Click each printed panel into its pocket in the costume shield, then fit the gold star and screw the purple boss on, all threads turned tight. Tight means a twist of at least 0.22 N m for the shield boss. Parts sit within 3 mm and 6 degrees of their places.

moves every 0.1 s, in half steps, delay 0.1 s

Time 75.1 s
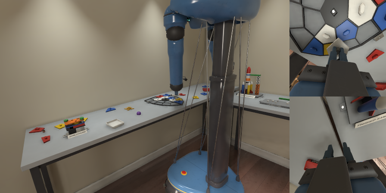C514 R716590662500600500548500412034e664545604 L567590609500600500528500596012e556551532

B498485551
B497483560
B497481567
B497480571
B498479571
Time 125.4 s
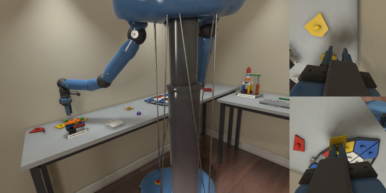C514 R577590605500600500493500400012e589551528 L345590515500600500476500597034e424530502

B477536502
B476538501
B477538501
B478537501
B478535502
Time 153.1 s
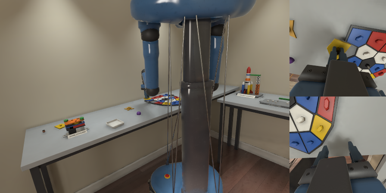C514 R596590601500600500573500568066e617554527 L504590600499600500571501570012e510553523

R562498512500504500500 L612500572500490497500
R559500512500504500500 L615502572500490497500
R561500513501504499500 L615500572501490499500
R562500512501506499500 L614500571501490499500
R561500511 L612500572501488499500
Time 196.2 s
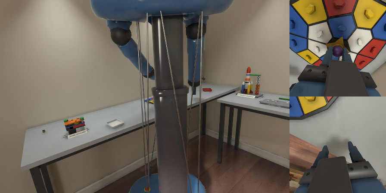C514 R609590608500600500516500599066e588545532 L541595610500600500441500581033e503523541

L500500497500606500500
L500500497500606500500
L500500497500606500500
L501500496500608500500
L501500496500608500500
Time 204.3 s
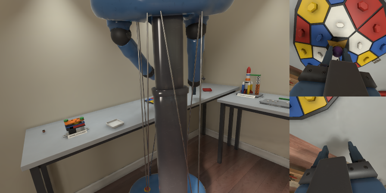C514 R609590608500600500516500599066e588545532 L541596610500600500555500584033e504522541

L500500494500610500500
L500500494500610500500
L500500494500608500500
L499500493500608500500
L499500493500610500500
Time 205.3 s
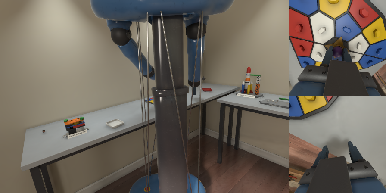C514 R609590608500600500516500599066e588545532 L542596610500600501549500413033e504523541

L496500496499610501500
L496500496499610501500
L496500496499608501500
L494500497501608501500
L494500497501608501500
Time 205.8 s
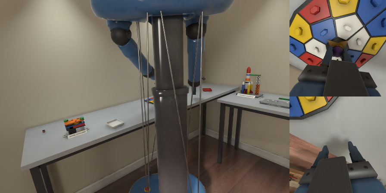C514 R609590608500600500516500599066e588545532 L542596610501600500441500419033e504523541

L496500499501608501500
L496500499501608501500
L496500499501608501500
L497500500501608501500
L497500500501580501500
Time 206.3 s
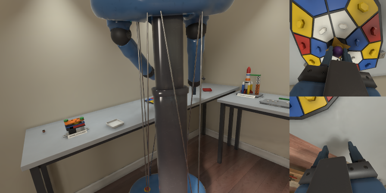C514 R609590608500600500516500599066e588545532 L542596610500600500400500508033e504523541

L497500500501536501500
hold
hold
L499500499501500501510
hold
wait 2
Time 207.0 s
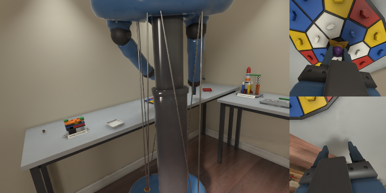C514 R609590608500600500516500599066e588545532 L542596610500600500403500523033e503523541

hold
L500498500
L500498500500490500500
L500498500500450500500
L500498500500412500500
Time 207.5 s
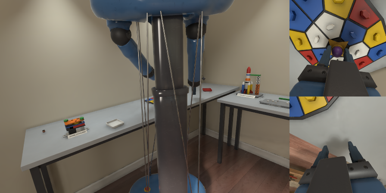C514 R609590608500600500516500599066e588545532 L541596609500600500401500515043e503523541

L500500500500396500500
L500500500500392500500
L500498500500392500500
L500498500500392500500
L500500500500394500500
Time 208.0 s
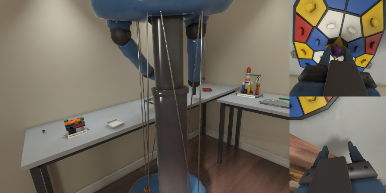C514 R609590608500600500516500599066e588545532 L541596610500600500433500425043e503523541

L500500500500394500500
L500500500500392500500
L500500500500392500500
L500498500500392500500
L500498497500392500500
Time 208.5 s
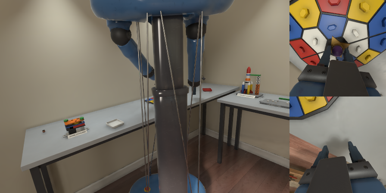C514 R609590608500600500516500599066e588545532 L541596610500600500530500404043e503523541

L500500497500394500500
L500500500500394500500
L500498500500392500500
L500500500500392500500
L500500500500394500500
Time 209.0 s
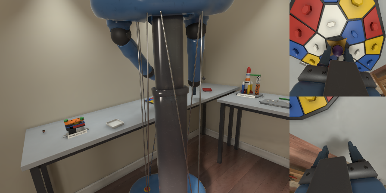C514 R609590608500600500516500599066e588545532 L541596609500600500597500476043e504523541

L500498500500394500500
L499500499500392500500
L500500500501392499500
L500500500501392499500
L500498500500392500500
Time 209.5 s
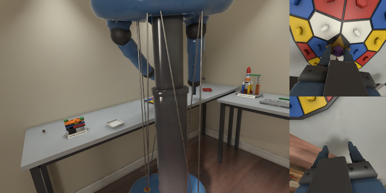C514 R609590608500600500516500599066e588545532 L542596610500600500571500571043e503523540

L500498500500394500500
L500500500500394500500
L499500499500392500500
L500498500500392500500
L500500500500392500500
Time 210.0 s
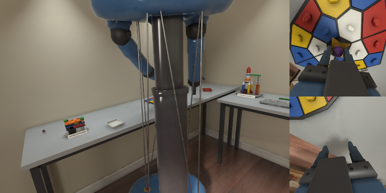C514 R609590608500600500516500599066e588545532 L541596610500600500476500597043e504523541

L500500500501404499500
L500500500501444499500
L500500497500482500500
hold
L500498500500500500500
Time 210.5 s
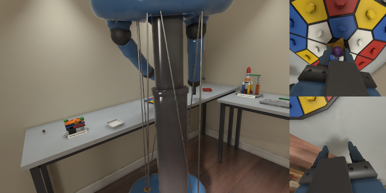C514 R609590608500600500516500599066e588545532 L541596609500600500428500569043e503523540

L500498500500500500460
L500500500500500500460
L500500500500500500460
L500498500500500500460
hold
hold
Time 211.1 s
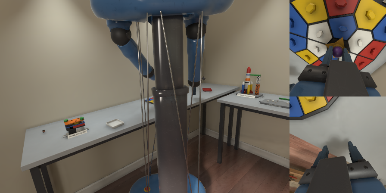C514 R609590608500600500516500599066e588545532 L541596610500600500428500569033e503523541

L500498500500510500500
L500498500500550500500
L500498500500590500500
L501498499500604500500
L501498499500608500500
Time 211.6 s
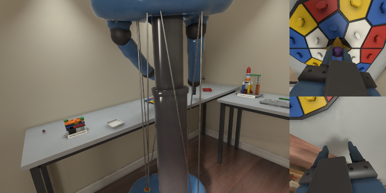C514 R609590608500600500516500599066e588545532 L541596610500600500476500597033e503523541

L501498499500608500500
L501498496500608500500
L501498496500608500500
L501498496500608500500
L500498494500606500500
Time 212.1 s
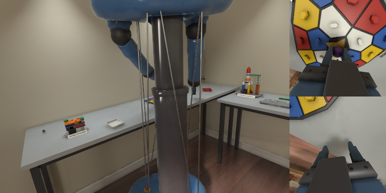C514 R609590608500600500516500599066e588545532 L541596610500600500571500570033e503523541

L500498494500608500500
L500498494500608500500
L499498493500608500500
L499498493500608500500
L499498493500608500500
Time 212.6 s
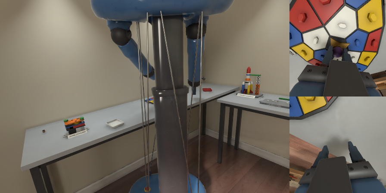C514 R609590608500600500516500599066e588545532 L542596610500600500594500466033e504522541

L497498491500606500500
L496498493500606500500
L496498493499608501500
L496498493499608501500
L494498494499608501500
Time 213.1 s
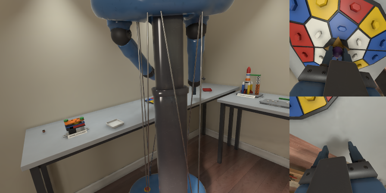C514 R609590608500600500516500599066e588545532 L542596610501600500529500404033e504523541

L494498494500608503500
L493498496501608501500
L494498497501606501500
L494498497501606501500
L494498497501608501500
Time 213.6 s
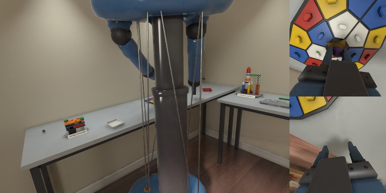C514 R609590608500600500516500599066e588545532 L542596610500600500434500425033e504522541

L496498499501608501500
L496498499501608501500
L497498500503608500500
L497498500501596499500
L497498500501558499500
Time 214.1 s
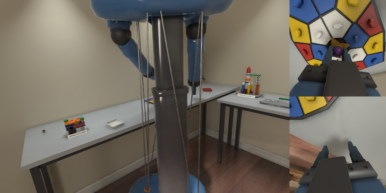C514 R609590608500600500516500599066e588545532 L542596609500600500401500515033e504522541

hold
hold
L497498500500500500510
hold
hold
L500500500
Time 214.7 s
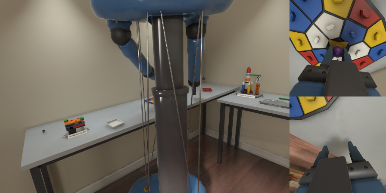C514 R609590608500600500516500599066e588545532 L541596610500600500403500524043e503523541

hold
L501500499500472500500
L500498500500430500500
L500498500500404500500
L500498500500398500500
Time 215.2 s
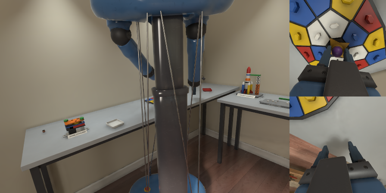C514 R609590608500600500516500599066e588545532 L542596610500600500402500479043e504522541

L499500499500398500500
L499500499500398500500
L500500500500398500500
L501500499500398500500
L501498499500398500500
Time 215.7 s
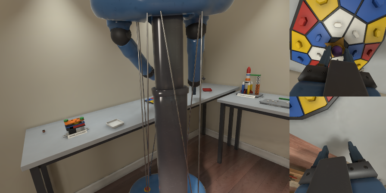C514 R609590608500600500516500599066e588545532 L541596610500600500453500412043e503523541

L499498499500398500500
L500500500500398500500
L500500500500396500500
L500498500500396500500
L499500499500398500500
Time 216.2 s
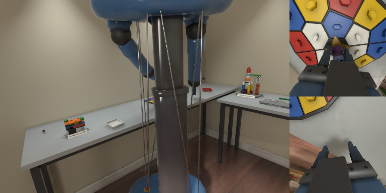C514 R609590608500600500516500599066e588545532 L542596610500600500548500412043e503523541

L500500500500398500500
L500500500500398500500
L500498500500426500500
L499500499500468500500
L500500500500492500500
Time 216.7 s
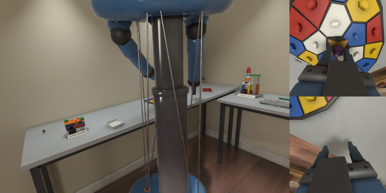C514 R609590608500600500516500599066e588545532 L541596610500600500597500475043e504523541

hold
L500498500500500500460
L500498500500500500460
L500498500500500500460
hold
L500500497500502500460
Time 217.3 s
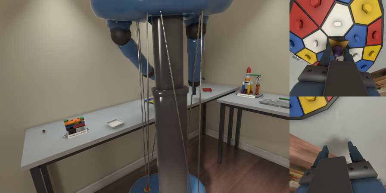C514 R609590608500600500516500599066e588545532 L542596610500600500597500477035e504523541

L499500499500500500490
L499500499500500500490
L499500499500524500490
L499500499500558500500
L499500499500580500500
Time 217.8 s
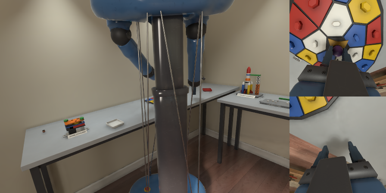C514 R609590608500600500516500599066e588545532 L542596610500600500593500464033e504523541

L499500499500586500500
L499500499500586500500
L499500499500586500500
L500500497500586500500
L500500497500586500500
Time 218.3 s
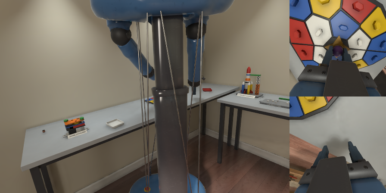C514 R609590608500600500516500599066e588545532 L541596610500600500530500404033e503523541

L500500497500588500500
L500500497500588500500
L500500497500580500500
L500500497500572500500
L500500494500560500500
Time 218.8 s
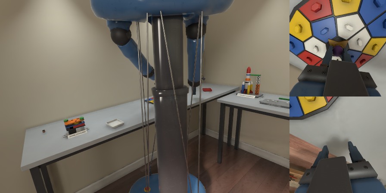C514 R609590608500600500516500599066e588545532 L541596610500600500460500408033e503522541

L500500494500546500500
L500500494500536500500
L500500494500528500500
L500500494500518500500
L500500494500510500500
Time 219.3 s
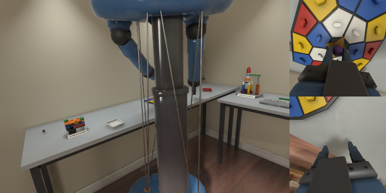C514 R609590608500600500516500599066e588545532 L542596610500600500431500427033e503523541

hold
hold
L499498499500500500500
hold
hold
hold
L500498497500500500523
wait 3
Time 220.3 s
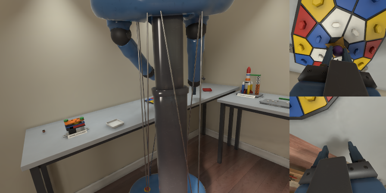C514 R609590608500600500516500599066e588545532 L542596610500600501430501429033e503523541

hold
hold
L500498500
hold
L500498500
L499490499500502500500
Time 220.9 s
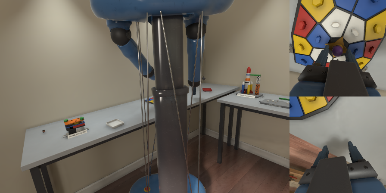C514 R609590608500600500516500599066e588545532 L542596610500600501430501429056e503523541

L496478496499504501500
L475462491
L448450484
L415446474
L391442469
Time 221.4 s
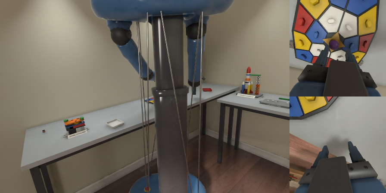C514 R609590608500600500516500599066e588545532 L534587607500600500429500430056e496532534

L391448469
L403456472
L430470479500500500500
L458482488503500500500
L479490496
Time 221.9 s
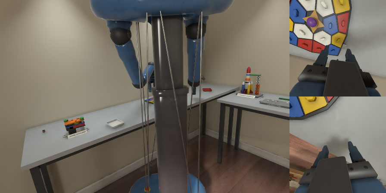C514 R609590608500600500516500599066e588545532 L509575600501600501429501430056e485541526

L493496499500500500500
hold
hold
hold
hold
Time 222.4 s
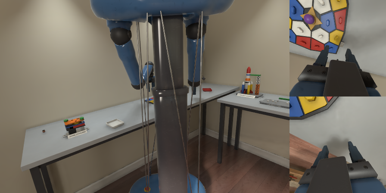C514 R609590608500600500516500599066e588545532 L508575600501600502429502430056e485541526

hold
hold
hold
hold
hold
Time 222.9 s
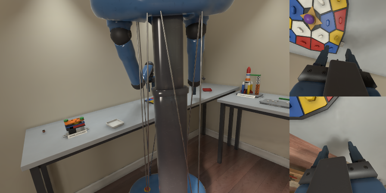C514 R609590608500600500516500599066e588545532 L508575600501600502429502430056e485541526

done
